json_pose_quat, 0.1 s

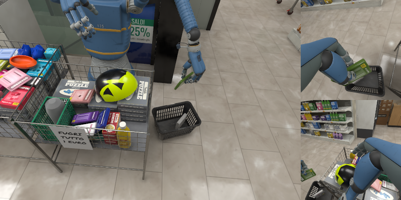R 637 129 1145, -11 57 -81, 99 14 -4, 154, tips 26 -30 189, 37 180 191, 7 180 192, -22 181 187. L 622 725 773, -14 -25 -96, -65 -71 28, 12, tips 27 -55 198, 37 -93 200, 7 -93 199, -22 -92 193. Camera 1582 469 1644, -64 1 -77, -6 100 6
{"right": {"position": [0.637, 0.129, 1.145], "rotation": [0.242, -0.627, -0.716, -0.187], "gripper": 0.154, "thumb": [0.026, -0.030, 0.189], "index": [0.037, 0.180, 0.191], "middle": [0.007, 0.180, 0.192], "ring": [-0.022, 0.181, 0.187]}, "left": {"position": [0.622, 0.725, 0.773], "rotation": [0.144, 0.924, -0.353, -0.018], "gripper": 0.012, "thumb": [0.027, -0.055, 0.198], "index": [0.037, -0.093, 0.200], "middle": [0.007, -0.093, 0.199], "ring": [-0.022, -0.092, 0.193]}}

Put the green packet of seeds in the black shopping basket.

{"right": {"thumb": [0.026, -0.030, 0.188], "index": [0.037, 0.179, 0.191], "middle": [0.007, 0.181, 0.192], "ring": [-0.022, 0.180, 0.186]}, "left": {"position": [0.617, 0.728, 0.693], "rotation": [0.105, 0.922, -0.373, -0.010], "gripper": 0.000, "thumb": [0.027, -0.073, 0.192], "index": [0.036, -0.081, 0.196], "middle": [0.007, -0.089, 0.197], "ring": [-0.022, -0.089, 0.192]}}
